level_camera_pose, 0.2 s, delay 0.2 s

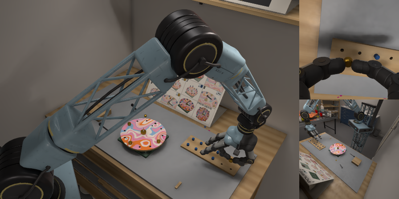R 348 845 744, -8 100 5, -87 -10 48, 9, tips 0 -18 158, 30 110 169, 0 14 160, -30 109 168. Camera 1778, 1 59 80, 100 -2 0
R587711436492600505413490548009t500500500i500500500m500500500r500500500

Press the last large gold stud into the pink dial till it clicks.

R569702450491600502402491517000t500512493i500493504m500482489r500487507
